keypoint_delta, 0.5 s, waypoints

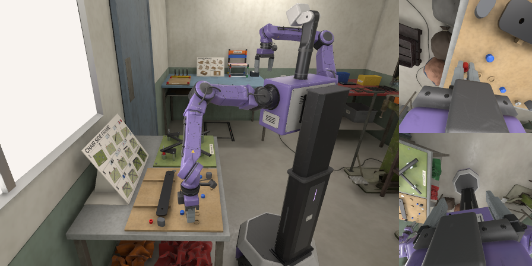R 388 238 1455, 0 100 0, 88 0 47, 94. L -30 662 682, -1 100 0, -17 0 99, 14. Base. Camera 702, 0 41 91, 100 -1 0

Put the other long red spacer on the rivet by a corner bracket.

R500500501501500500501500500 L455468697502499487498499513 B500500500
